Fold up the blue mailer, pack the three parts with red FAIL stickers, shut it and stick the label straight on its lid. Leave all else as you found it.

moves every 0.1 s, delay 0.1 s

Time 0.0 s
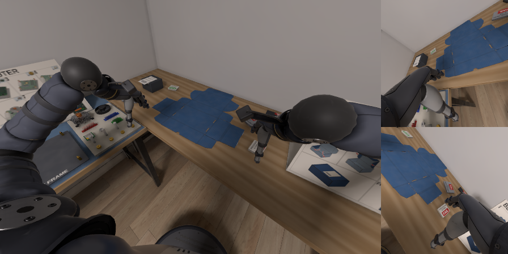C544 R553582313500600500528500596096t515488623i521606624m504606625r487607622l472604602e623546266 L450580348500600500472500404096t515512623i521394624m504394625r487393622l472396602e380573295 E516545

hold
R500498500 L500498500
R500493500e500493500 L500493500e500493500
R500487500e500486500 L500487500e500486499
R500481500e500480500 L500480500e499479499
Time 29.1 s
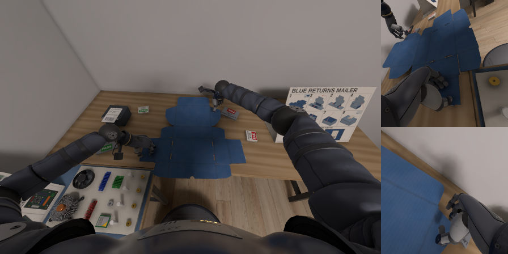C552 R538644399498599486516514598029t516516607i516577608m506544575r490540566l478539560e576576314 L442654325491599491408488462028t515475624i521433625m504431625r488430622l472428609e376593261 E499552

R499514501496500501500 Li500488502
R500517499496500500500
R500513496497500500500 Li500487502
R500508493 Lm500492504
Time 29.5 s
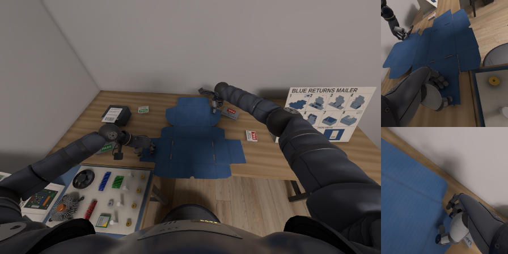C552 R538649398497598482516518597029t516516607i516577608m506544575r490540566l478539560e574578314 L442654325491599491408488462028t515475624i521433625m504431625r488430622l472428609e376593261 E499552

R500505491
R499504490 Li500486501
R499504490
R499498492498501500500 Li501486501
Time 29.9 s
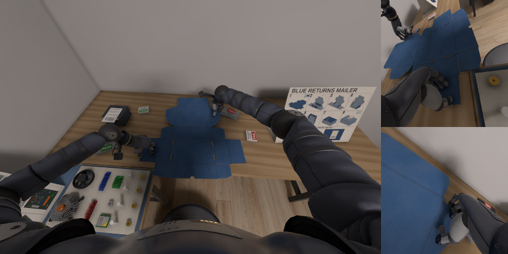C552 R538650393497598482516519597029t516516607i516578608m506544575r490540566l478539560e578579313 L442654325491599492408488462029t515475624i521431625m504431625r488430622l472428609e376593261 E499552

R499487494495502501500 Li501487501
R498476493492502502500e504486504
R498469490490502502500e506481504 Lm499491504
R498464486489501502500e507480504
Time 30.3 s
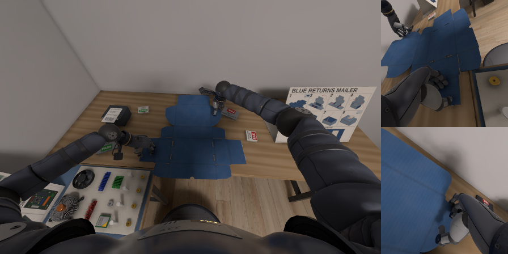C552 R538641389494596473519528594030t516516607i516579608m506544575r490540566l478539560e581574313 L442653325491599492408488462030t515475624i521430625m504431625r488430622l472428609e376593261 E499552

R499461483488500502500 Li500489502
R499461479488498502500m500500499
R499464474491496501500i501496499
R500468469493494501500
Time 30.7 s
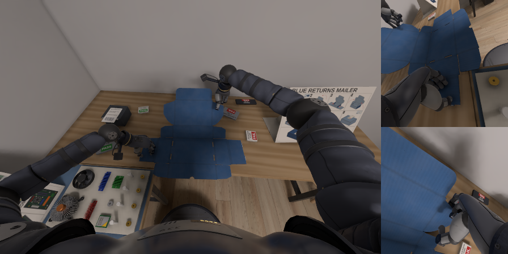C552 R538624379493591459516542589030t516516607i516580608m506543573r490540566l478539560e586567313 L442653325491599492408488462030t515475624i521429625m504431625r488430622l472428609e376593261 E499552

R501471465494492501500i501496498 Li501490502
R501475463495489500500i501495498m500500501e524489490 Li501491502
R501479460496487500500e524490489 Lm499491503
R501484458496486500500e524494487 Lm499491503
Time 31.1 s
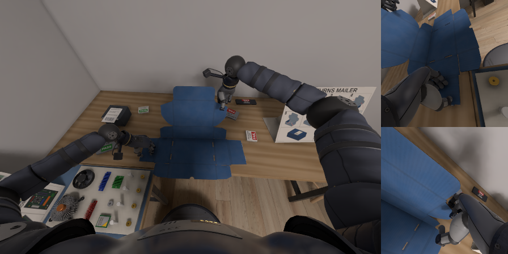C552 R538613362499588453502547588029t516516607i517577607m506543574r490540566l478539560e597563309 L442654325491599492408488462030t515475624i521429626m504431626r488430622l472428609e376593261 E499552

R501489457497485500500i500497500m500500501e523498486 Li501491501
R501494456498484500500e523497485 Li501492501
R501498454498484500500
R502503454499484500500i499500500
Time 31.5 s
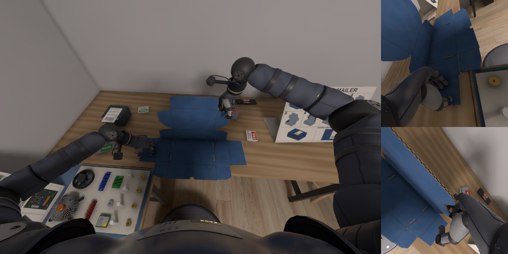C552 R540608343510587452482549585028t516516607i516575607m506543574r490540566l478539560e607561302 L442653325491599492408489462030t515475624i521429626m504431626r488430622l472428609e376593261 E499552

R502508455499484500500
R502514456499483500500 Li501493500m499491502
R501519457499483500500
R501523460499482500500i500500501
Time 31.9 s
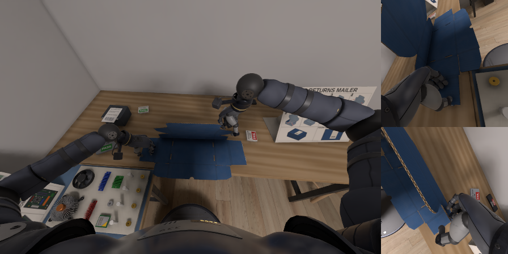C552 R541614323522587456462549578028t516516607i516576607m506543574r490540566l478539560e614564295 L442653325491599492408488462030t515475624i521429625m504431625r488430622l472428609e376593261 E499552

R502526464499481500500i499501501 Li501494501
R502529469499481500500
R502532472499481500500e505510490 Li501495502
R501530477499483500500
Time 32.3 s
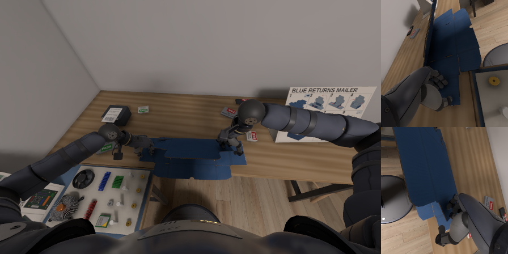C552 R543627307535587464440550562029t516516607i516577608m506543574r490540566l478539560e618569290 L442653325491599492408488462030t515475624i521429625m504430625r488430622l472428609e376593261 E499552

R501526483500486500500
R500519489500491500500 Li500495501m500491503
R500510496499496500500
R499497504499501500500 Li500496501
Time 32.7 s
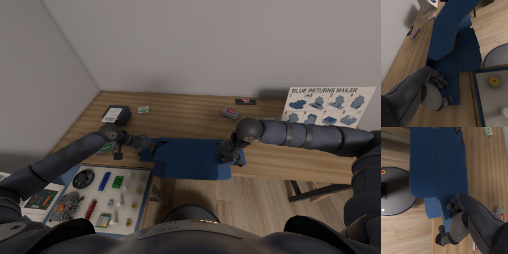C552 R543633303538587468433550555029t516516607i516577608m506543574r490540566l478539560e619572288 L442653325491599492408488462030t515475624i521429625m504430625r488430622l472428609e376593261 E499552

R499485513500507499500
R498474523500512499500
R498467532499515500500 Lm500492503
R497465538500517500500i500501500 Li500497501
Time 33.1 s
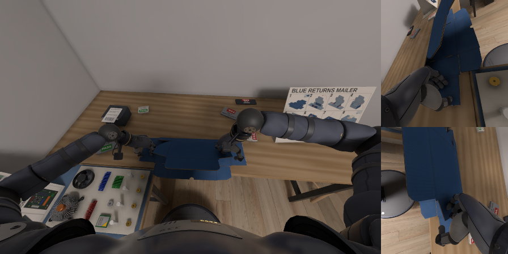C552 R542621313532587462444550566029t516516607i516577608m506543574r490540566l478539560e618568291 L442653325491599492408488462030t515475624i521430625m504430625r488430622l472428609e376593261 E499552

R497467541500518500500
R497473543501518501500e491486513
R497479544502518501500 Lm501492504
R497485545503518501500 Li500497501
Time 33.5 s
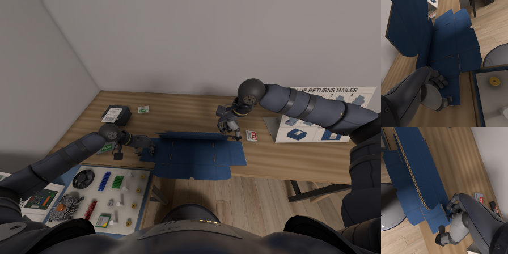C552 R541610331520588456464548580029t516516607i516578608m506543575r490540566l478539560e613562296 L442653325491599492408489462030t515475624i521430625m504431625r488430622l472428609e376593261 E499552

R497491548503518501500
R497496546503516501500
R497498540503513500500 Li499497501
R498500527502509500500 Li499497501
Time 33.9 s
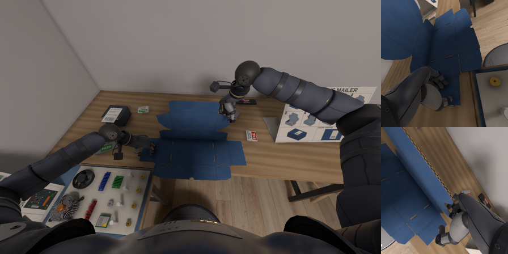C552 R540608347510589456480545587029t516516607i516578608m506543575r490540566l478539560e607562302 L443653325491599492408488462029t515475624i521430626m504431625r488430622l472428609e376593261 E499552

R499501513
Li499497501
Lm500491503
hold
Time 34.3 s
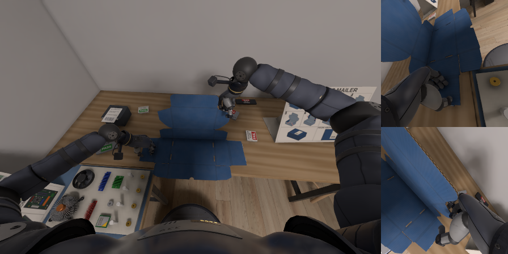C552 R540608350508590457483544588029t516516607i516578608m506543575r490540566l478539560e606562303 L443653325491599492408489462030t515475624i521430626m504431626r488430622l472428609e376593261 E499552

R499494501500501500500 L497507498i499498501
R500481499 L497498498
R504468492e506484497 L503488499499501502500i499499500
R509462481501500500500e515480490 L513477502502502502500i500501499
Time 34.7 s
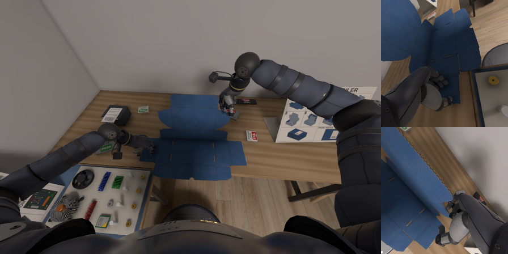C552 R541599346508590457484544589029t516516607i516578608m506543575r490540566l478539560e608559301 L444650324489599491408487463035t515475624i520429626m504423628r488430622l472428609e376592260 E499552

R516465469503498501500 L526475507506505503500i501502499m500504499
R521475458504496502500 L539486510509509504500m500507497
R513493456505494503500 L547495513511510505500m500507497
R497515460505492503500 L549499514511510505500m500504498
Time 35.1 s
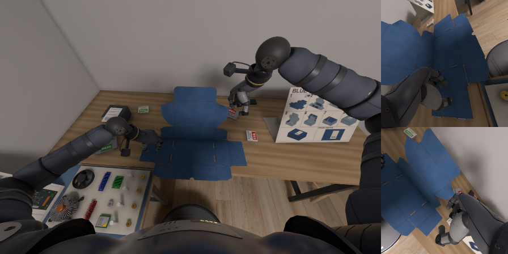C552 R547591333507593463479537590029t516516607i516578608m506543575r490540566l478539560e618554292 L457644329484599504405486471031t515476624i521430626m504429626r488430622l472428609e383597270 E499552

R483531466505492502500 L548499515511511504500
R475539472505492502500 L547500515511511504500
R471541476505492503500 L543500513511510504500
R471542477506493503500 L536500510509508503500
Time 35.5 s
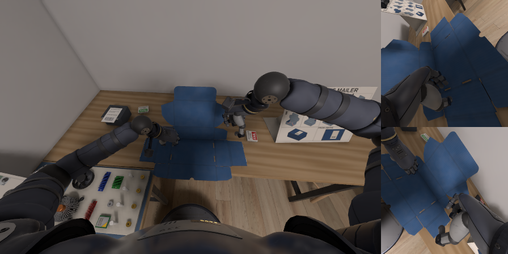C552 R538606320508596472467529590029t516516607i516578608m506543575r490540566l478539560e620562289 L477644335480595522403483483030t515476624i521430626m504430625r488430622l472428609e397604281 E499552

R472541477506493503500e490522506 L524500506506506502500
R472541476506493503500 L510500502
R471541476506493503500 L501500500
R471541477506493503500
